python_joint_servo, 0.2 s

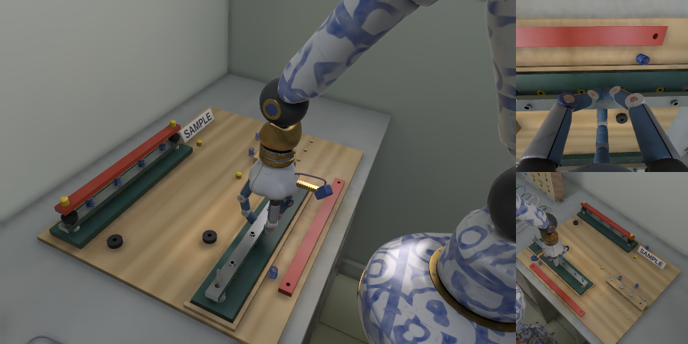R joints -12 21 -11 126 11 33 -68, 420 17 63, 0 3 -100, 50 87 3, 11, tips 0 -5 145, 5 3 145, -25 15 145. Torso joints 545. Base. Camera 246 485 564, 32 -73 -61, -89 -44 6
arm.servo_j([-0.201, 0.371, -0.197, 2.206, 0.189, 0.575, -1.193])
arm.gripper.move(0.011)
arm.move_thumb(0.000, -0.005, 0.145)
arm.move_index(0.005, 0.003, 0.145)
arm.move_middle(-0.025, 0.015, 0.145)
torso.move(0.545)
base.move(0.000, 0.000, 0.000)

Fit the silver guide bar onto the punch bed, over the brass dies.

arm.servo_j([-0.196, 0.392, -0.190, 2.210, 0.198, 0.552, -1.199])
arm.gripper.move(0.029)
arm.move_thumb(0.000, 0.022, 0.123)
arm.move_index(-0.028, -0.017, 0.111)
arm.move_middle(0.012, -0.007, 0.120)
